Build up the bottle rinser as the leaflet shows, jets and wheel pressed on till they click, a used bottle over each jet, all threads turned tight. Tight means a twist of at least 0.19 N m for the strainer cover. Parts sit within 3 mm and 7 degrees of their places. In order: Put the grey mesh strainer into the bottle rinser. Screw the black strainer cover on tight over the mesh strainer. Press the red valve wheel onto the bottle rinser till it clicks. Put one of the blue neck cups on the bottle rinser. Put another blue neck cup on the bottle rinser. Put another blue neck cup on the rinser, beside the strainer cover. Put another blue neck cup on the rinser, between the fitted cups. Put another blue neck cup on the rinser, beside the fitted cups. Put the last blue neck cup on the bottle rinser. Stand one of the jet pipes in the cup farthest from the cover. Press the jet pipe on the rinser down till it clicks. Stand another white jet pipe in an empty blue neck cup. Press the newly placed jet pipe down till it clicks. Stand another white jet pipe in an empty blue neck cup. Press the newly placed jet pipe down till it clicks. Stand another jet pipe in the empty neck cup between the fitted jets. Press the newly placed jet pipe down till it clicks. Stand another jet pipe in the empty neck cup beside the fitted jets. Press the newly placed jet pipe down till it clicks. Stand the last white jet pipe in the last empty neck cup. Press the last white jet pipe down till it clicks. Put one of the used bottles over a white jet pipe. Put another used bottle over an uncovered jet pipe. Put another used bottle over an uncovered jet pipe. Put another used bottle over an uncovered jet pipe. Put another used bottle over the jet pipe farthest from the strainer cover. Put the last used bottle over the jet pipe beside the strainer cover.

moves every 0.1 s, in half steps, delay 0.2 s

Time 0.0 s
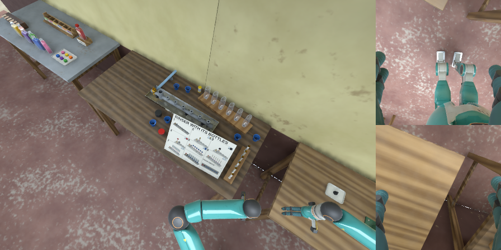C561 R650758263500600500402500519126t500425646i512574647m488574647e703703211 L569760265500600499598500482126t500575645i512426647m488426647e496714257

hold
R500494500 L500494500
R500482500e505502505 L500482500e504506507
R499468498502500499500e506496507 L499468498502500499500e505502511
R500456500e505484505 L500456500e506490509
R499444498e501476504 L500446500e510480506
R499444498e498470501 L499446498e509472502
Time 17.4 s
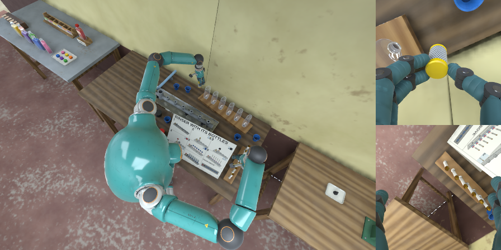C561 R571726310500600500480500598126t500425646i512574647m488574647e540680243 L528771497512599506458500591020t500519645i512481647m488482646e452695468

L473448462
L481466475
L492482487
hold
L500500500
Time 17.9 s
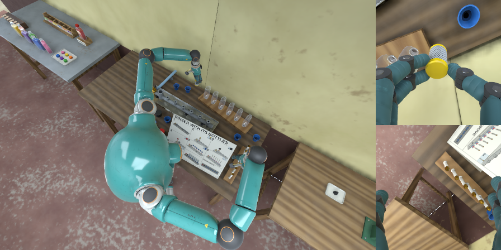C561 R571726310500600500480500598126t500425646i512574647m488574647e540680243 L522758489512599506458500591020t500519645i512481647m488482646e443689467

hold
B500500501
B497500507
B493499519
B488498533
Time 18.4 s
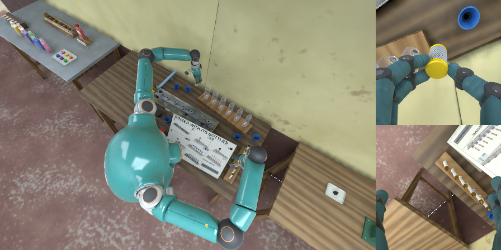C561 R571726311500600500479500598126t500425646i512574647m488574647e540680244 L521758489512599506458500591020t500519645i512481647m488482646e442689467

B484497547
B480497557
B477496566
B475495571
B474495575
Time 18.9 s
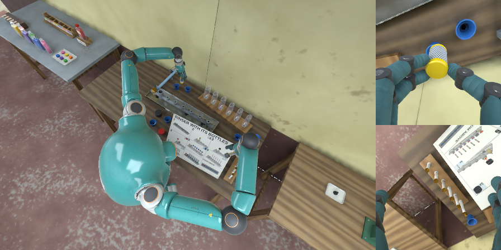C561 R564726330500600500462500593126t500425646i512574647m488574647e545680258 L482759496511599508442500582020t500519645i512481647m488482646e409689460

B474495575
B474495573
B476496568
B479496560
B483497550
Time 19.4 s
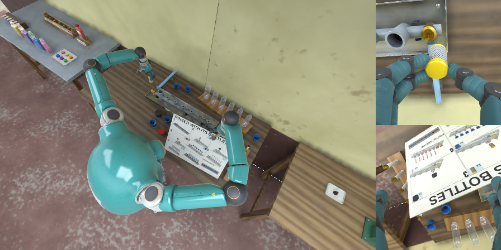C561 R546726355500600500438500579126t500425646i512574647m488574647e548680281 L423758493509599510422500563020t500519645i512481647m488482646e362689438

B487498538
B492499524
B496499510
hold
hold
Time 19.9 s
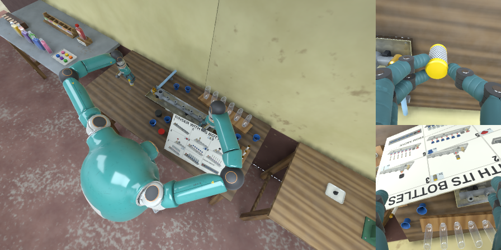C561 R536726364500600500429500570126t500425646i512574647m488574647e548680291 L397758486507599511415500553020t500519645i512481647m488482646e343689424

hold
hold
hold
hold
hold
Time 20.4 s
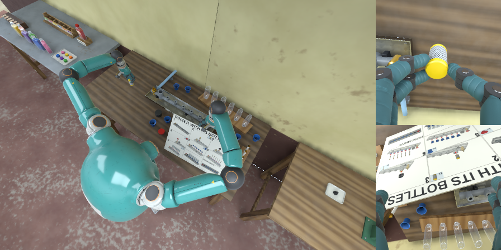C561 R537726364500600500429500571126t500425646i512574647m488574647e548680291 L397758486507599511415500553020t500519645i512481647m488482646e344689424

L520502499500506500500
L544504496500512500500
L573508492500520500500
L593510491500526500500
L604512490500528500500
L609512491500530500500
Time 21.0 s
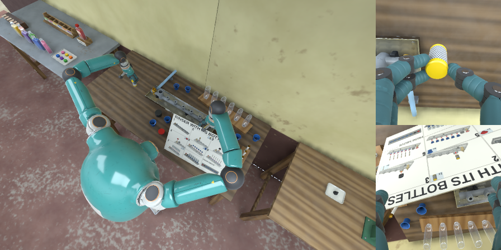C561 R537726364500600500429500571126t500425646i512574647m488574647e548680291 L409760485508599510422500562020t500519645i512481647m488482646e351692430

L611512491501530498500
L610514490501530498500
L607512490501530498500
L600512489500528500500
L579510492502522501500e568510514
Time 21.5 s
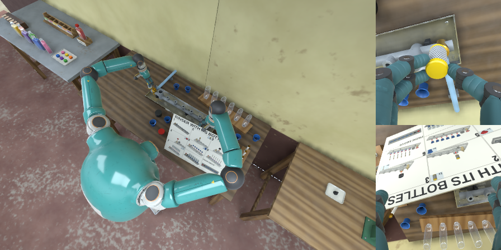C561 R537726364500600500429500571126t500425646i512574647m488574647e548680291 L438763482511599508442500581020t500519645i512481647m488482646e370699439

L555508495500516500500
L528508498501508498500
L508512499
L500508500
hold
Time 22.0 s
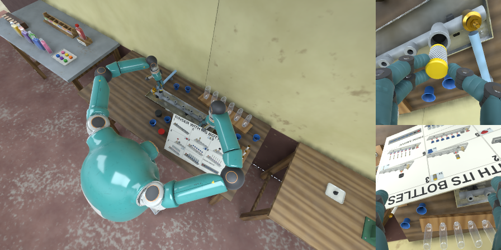C561 R537726364500600500429500571126t500425646i512574647m488574647e548680291 L454766480512599506455500589020t500519645i512481647m488482646e381702441

hold
hold
L493508499496500502500
L486514498493500502500
L489514498494500500500
L494510500
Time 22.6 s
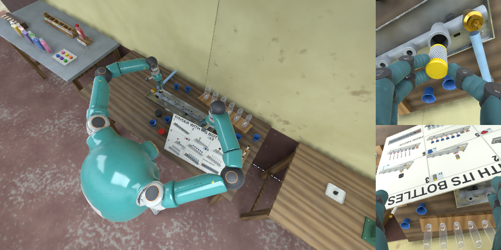C561 R537726364500600500429500571126t500425646i512574647m488574647e548680291 L453768480512599505454501589020t500519645i512481647m488482646e381702441

L500512500
L500516500
L500524500
L500532500
L500536500
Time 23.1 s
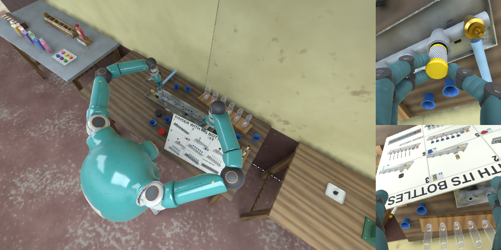C561 R537726364500600500429500571126t500425646i512574647m488574647e548680291 L452772480512599503454503589020t500519645i512481647m488482646e381704441

L502534501
L500526500
L500518500
L500510500
hold
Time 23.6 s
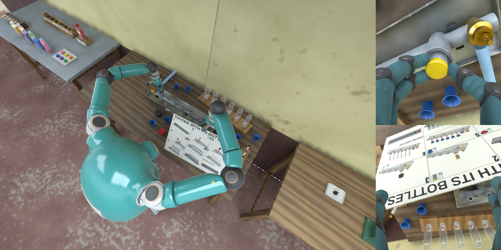C561 R537726364500600500429500571126t500425646i512574647m488574647e548680291 L452780480512599503454503589020t500519645i512481647m488482646e382707441

hold
L500500500t500493498i500508498m500507498
L500498500t500498499i500503499m500502499
L500496500t500501500i500499500m500499500
L500492500
L500478497t500501500i500498500m500498500
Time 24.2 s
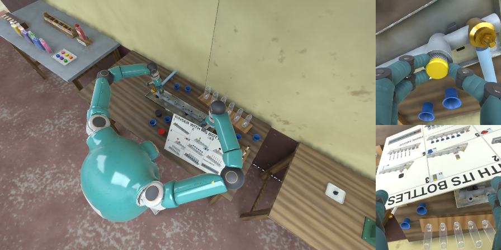C561 R537726364500600500429500571126t500425646i512574647m488574647e548680291 L452780480512599503455503589022t500520646i512481647m488482646e382708441

L499466492500502500500t500502500i500497500m500497500
L498460466500508503500t500508500i500492500m500492500
L496466438500516506500t500516500i500484500m500484500
L496490417501522508500t500517500i500483500m500483500
L495516408499522510500
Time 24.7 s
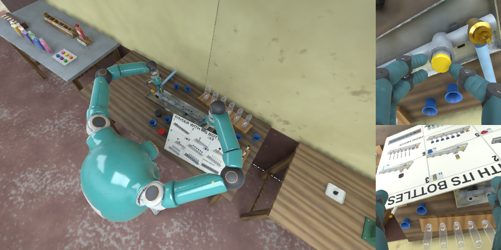C561 R537726364500600500429500571126t500425646i512574647m488574647e548680291 L451773475510599503458502591033t500526646i512475647m488476647e378703441

L497538410498522509500
L496548414499522507500i500498500
L496552419499520507500
L496546425498518506500e511510502
L499536441498516506500
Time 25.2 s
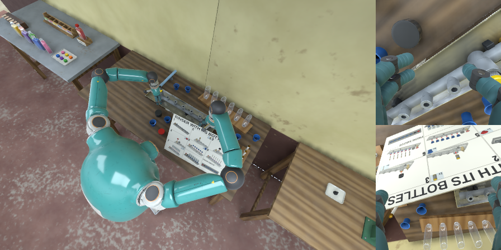C561 R537726364500600500429500571126t500425646i512574647m488574647e548680291 L450780451503600501478499597062t500540646i512461647m488461647e376705441

L500526457499512504500
L498516477
hold
hold
hold
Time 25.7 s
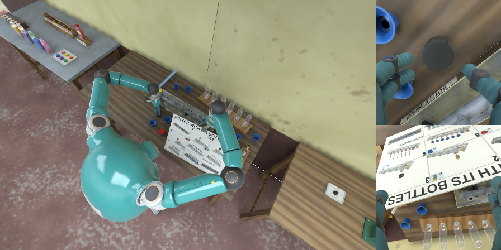C561 R537726364500600500429500571126t500425646i512574647m488574647e548680291 L450787440500600500488500599062t500540646i512461647m488461647e378706441

L499512502
L497526503
L497538503498500499500
L499540502t500496500i500504500m500504500
L500538500t500495500i500505500m500505500
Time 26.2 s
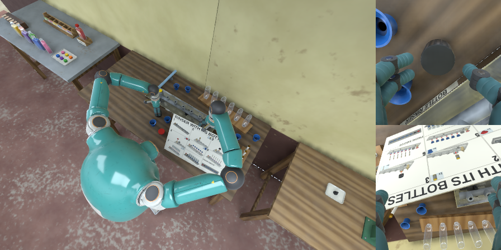C561 R537726364500600500429500571126t500425646i512574647m488574647e548680291 L449792440500600500488500599062t500540646i512461647m488461647e379709441

L500530500t500495500i500505500m500505500
L500518500t500495500i500505500m500505500
Lt500495500i500505500m500505500
Lt500495500i500505500m500505500
L500500500t500495500i500505500m500505500
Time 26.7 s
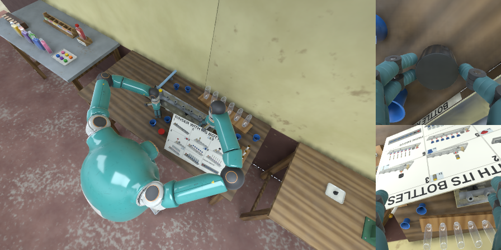C561 R537726364500600500429500571126t500425646i512574647m488574647e547680291 L449799440500600500488501599049t500533646i512467647m488468647e380712441

Lt500499500i500501500m500501500
Lt500493498i500505499m500505499
L499496502t500486496i500510497m500509498
L499480504500498500500t500482495i500513497m500513497
L502458510500492500500i500513497
L504440532500476500500i500514497m500514497
L504428556500460500500
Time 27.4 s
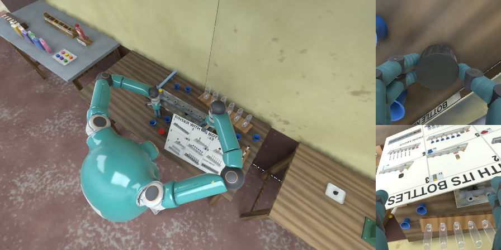C561 R537726364500600500429500571126t500425646i512574647m488574647e548680291 L449796441500600500486500599044t500530645i512470647m488470647e379710441

L506424575499450502500
L507426583499444502500
L507430586500440500500
L509434587500438500500
L508454592500434500500
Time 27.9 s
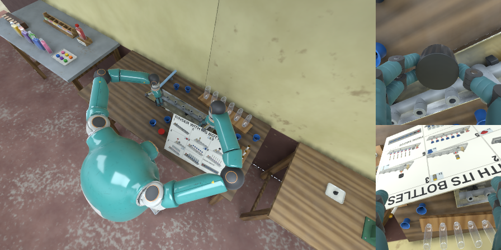C561 R537726364500600500429500571126t500425646i512574647m488574647e547680291 L451777458500600499447501585043t500530645i512470647m488470647e380703441

L509474593500434500500e547494504
L508490579500444500500
L505496558502460501500
L502504531502478501500
L501508511
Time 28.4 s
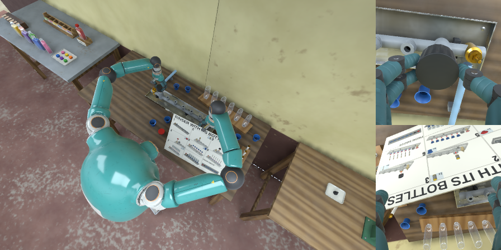C561 R537726364500600500429500571126t500425646i512574647m488574647e548680291 L453768481500600499410501544043t500530645i512470647m488470647e390703442

hold
hold
hold
L496508486501500498500
L491514476503500497500
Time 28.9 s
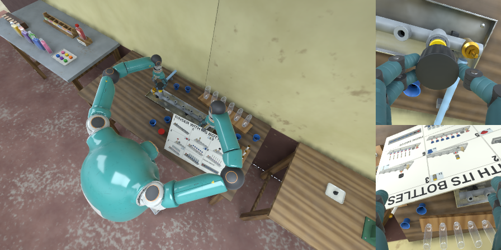C561 R537726364500600500429500571126t500425646i512574647m488574647e548680291 L453769483500600499408500539043t500530645i512470647m488470647e391703442

L492514482503500497500
L497512492
L501514498
L502516501
L499520502
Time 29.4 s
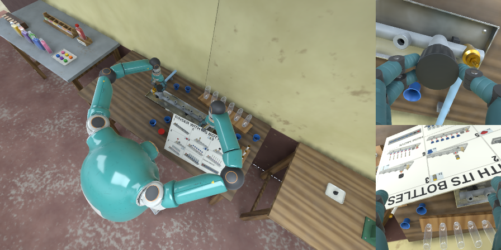C561 R537726364500600500429500571126t500425646i512574647m488574647e548680291 L452772480502600501408501539043t500530645i512470647m488470647e387704442

L499526502
L500526500
L501520498
hold
hold
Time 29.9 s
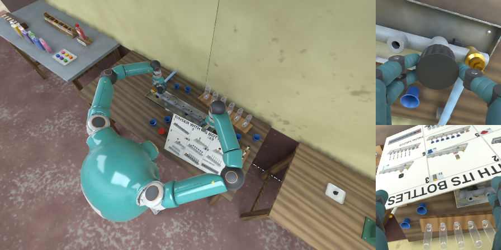C561 R537726364500600500429500571126t500425646i512574647m488574647e548680291 L452778480502600501408501539043t500530645i512470647m488470647e387707442

hold
L502504501500544500500
L502504501502588501500
L502504501503606500500
L502504501503608500500
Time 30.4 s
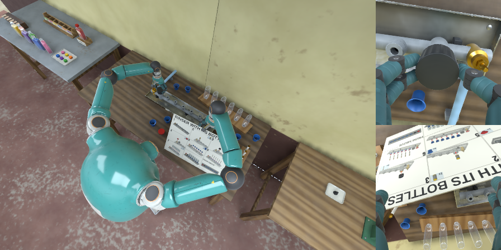C561 R537726364500600500429500571126t500425646i512574647m488574647e548680291 L452778480502600501424501565043t500530645i512470647m488470646e388707442

L502504501502608501500
L502504501503608503500
L503504500504608501500
L503504500503610500500
L503504500503610500500
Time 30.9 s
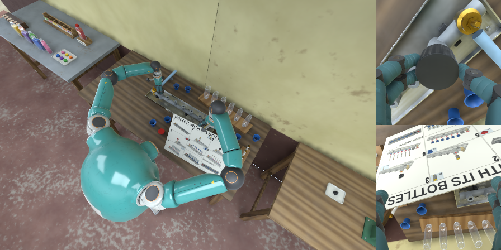C561 R537726364500600500429500571126t500425646i512574647m488574647e548680291 L452779480502600501511499599043t500530645i512470647m488470646e388708442

L503504500504608501500e503498500
L503504500504608501500
L503504500503608500500
L503504500503608500500
L503504500503608500500
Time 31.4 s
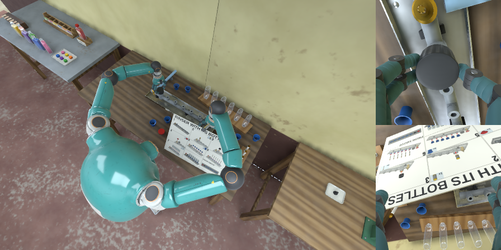C561 R537726364500600500429500571126t500425646i512574647m488574647e547680291 L452779480501600501589499546043t500530645i512470646m488470646e388709442

L501504498503608500500
L501504498503608500500
L501504498503608500500
L501504498503610500500
L500504500501610498500
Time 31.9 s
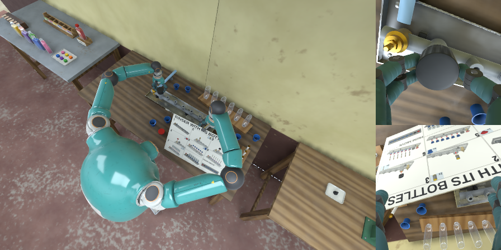C561 R537726364500600500429500571126t500425646i512574647m488574647e548680291 L452779480501600501587500451043t500530645i512470646m488470646e388709442

L500504500500608500500
L500504500502608501500e500496500
L500504500503608500500
L500504500503608500500
L500504500502608501500
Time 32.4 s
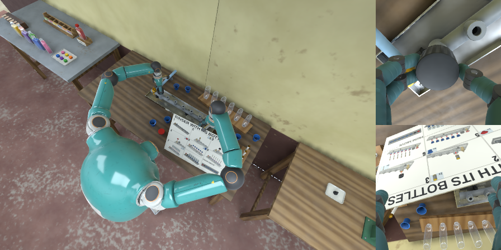C561 R537726364500600500429500571126t500425646i512574647m488574647e548680291 L452779479501600501507501400043t500530645i512470646m488470646e387709442

L500504500502608501500
L500504500502602501500t500487497i500510498m500510498
L500504500500572500500t500496499i500503499m500503499
L500504500500534500500t500501500i500499500m500499500
L500502500500506500500t500502500i500498500m500498500
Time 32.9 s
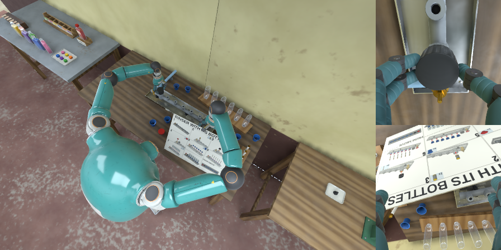C561 R537726364500600500429500571126t500425646i512574647m488574647e548680291 L452779479501600501428501431044t500531645i512470647m488470646e387710442

L500502500500486500500t500503500i500497500m500497500
L500502500498450499500t500504500i500496500m500496500
L501500498498414499500
L503498500498396499500
L502500501498392499500
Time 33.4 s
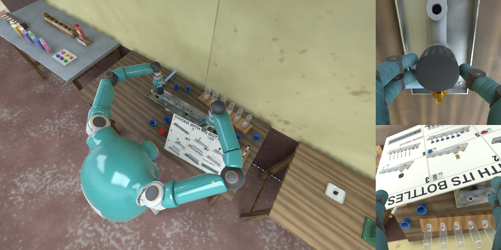C561 R537726364500600500429500571126t500425646i512574647m488574647e548680291 L452780479502600501453501412053t500535645i512466647m488466646e387710442

L502500501498392499500e503492500
L500500500497392500500
L500500500497392500500
L500504500497392500500
L502502501498392499500
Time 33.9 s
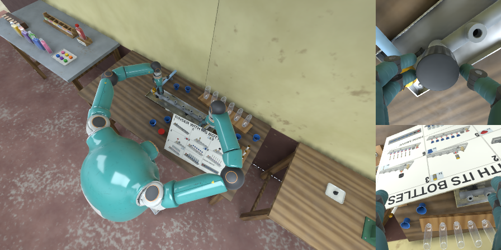C561 R537726364500600500429500571126t500425646i512574647m488574647e547680291 L452779479501600501548500412054t500536645i512465646m488465646e388709442

L502500501498392499500
L500500500498394499500
L500500500498392499500
L499500502498392499500
L500500503496392499500
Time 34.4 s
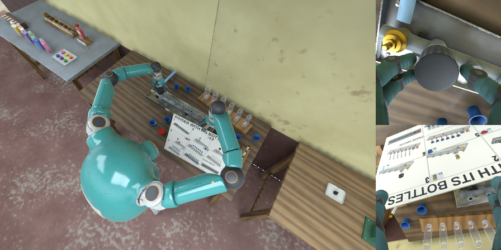C561 R537726364500600500429500571126t500425646i512574647m488574647e547680291 L452779480502600501600499492054t500536645i512465646m488465646e388709442

L502500501496392499500e503492500
L500500500497392500500
L499500502498392499500
L497500500498392499500
L497502500497392500500
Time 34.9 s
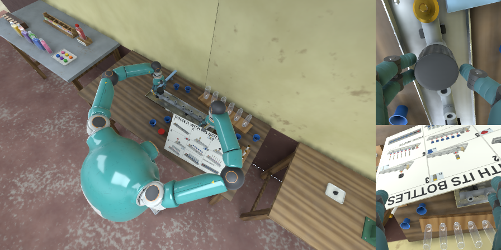C561 R537726364500600500429500571126t500425646i512574647m488574647e548680291 L452779480502600501561498579054t500536645i512465646m488465646e388708442

L498502499497394500500
L500500500497394500500
L500498500498392499500
L498500499498392499500
L498500499498392499500
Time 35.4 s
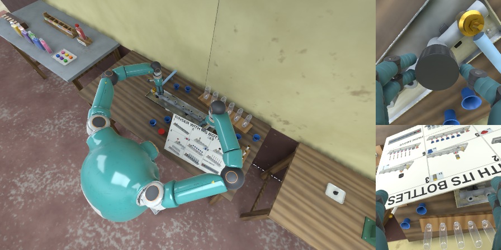C561 R537726364500600500429500571126t500425646i512574647m488574647e548680291 L452779480502600501467499594054t500536645i512465646m488465646e388708442

L498500499496392499500
L500500500496392499500e503492500
L500500500498392499500
L500500500498398499500t500496500i500504500m500504500
L500500497498430499500t500495500i500505500m500505500
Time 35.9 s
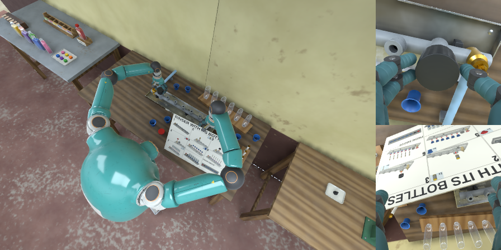C561 R537726364500600500429500571126t500425646i512574647m488574647e548680291 L452779480502600501403501523054t500536645i512465646m488465646e388707442

L500502500500466500500t500495500i500505500
L500500500500490500500t500495500i500505500m500505500
Lt500499500i500501500m500501500
L500500500t500493498i500504499m500505499
Lt500487497i500509498m500509498
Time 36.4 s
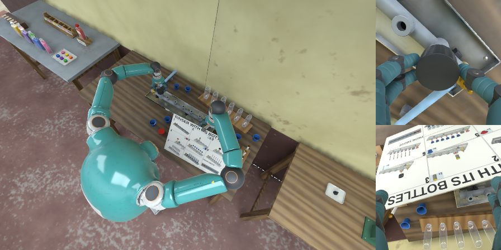C561 R537726364500600500429500571126t500425646i512574647m488574647e548680291 L452779480502600501400502490046t500532645i512469647m488469646e387707442

Lt500483495i500513497m500513497
L500500500500506500500
L500500500500518500500t500483495i500513497m500513497
L502500501502552501500
L502500501502586501500
L502500501502604501500
L502500501503608500500
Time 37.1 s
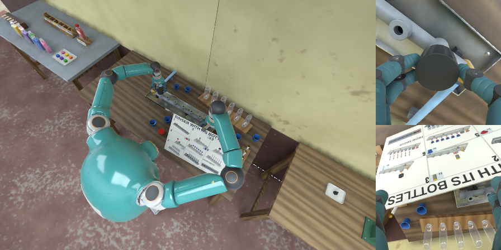C561 R537726364500600500429500571126t500425646i512574647m488574647e548680291 L452780480501600501401501517044t500531645i512470646m488470646e388707442

L502500501503608500500
L502500501503608503500
L502500501503608503500
L502500501503608500500
L502500501503608500500e500496500
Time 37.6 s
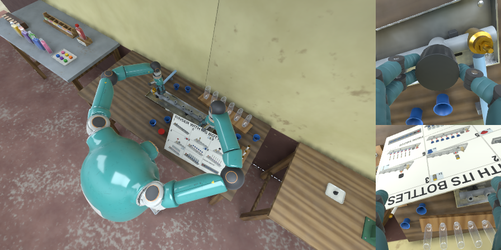C561 R537726364500600500429500571126t500425646i512574647m488574647e548680291 L452780480501600501460500592044t500531645i512470646m488470646e388709442

L503500500504608501500
L503500500504608501500
L503500500504608501500
L503500500503608500500
L503500500503608500500
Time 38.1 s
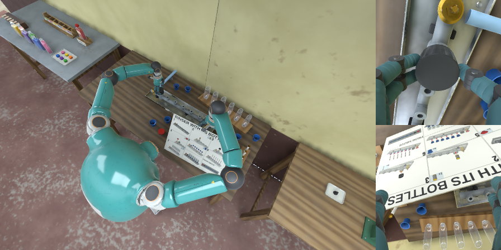C561 R537726364500600500429500571126t500425646i512574647m488574647e548680291 L452780480501600500555499584044t500531645i512470646m488470646e388709442

L501500498504608498500
L501500498504608498500
L501500498503608500500
L501500498503608500500
L501500498501608498500
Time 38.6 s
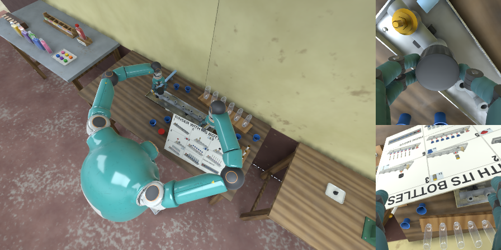C561 R537726364500600500429500571126t500425646i512574647m488574647e548680291 L452780480501600501600499500044t500531645i512470646m488470646e388710442

L501500498501608498500e496496499
L500500500501608498500
L500500500501608498500
L500500500503608500500
L500500500503608500500
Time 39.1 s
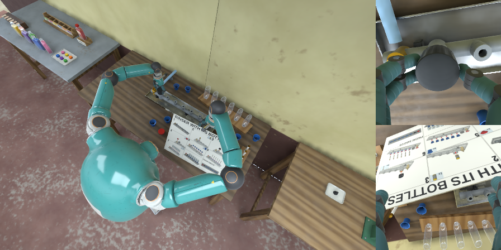C561 R537726364500600500429500571126t500425646i512574647m488574647e548680291 L452780479501600501554500416044t500531645i512470646m488470646e388710442

L500500500502608501500
L500500500502608501500
L500500500502608501500
L500500500502602501500t500487497i500510498m500510498
L500500500500570500500t500496499i500503499m500503499
